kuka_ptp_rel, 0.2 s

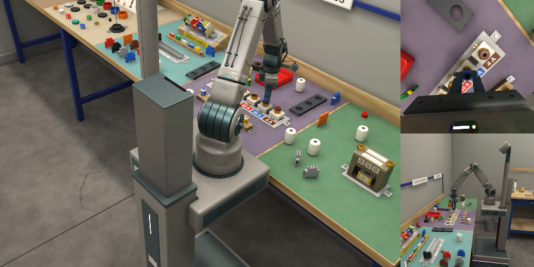R joints -24 33 -2 111 2 35 65, 499 178 72, 0 0 -100, -70 -71 0, 22. Torso joints 531. Base. Camera -634 -677 968, 53 58 -62, 75 -66 3

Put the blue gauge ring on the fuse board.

PTP_REL {A1 -0.45, A2 0.30, A3 -0.19, A4 0.14, A5 -0.13, A6 -0.60, A7 0.39}
GRIP(0.3)
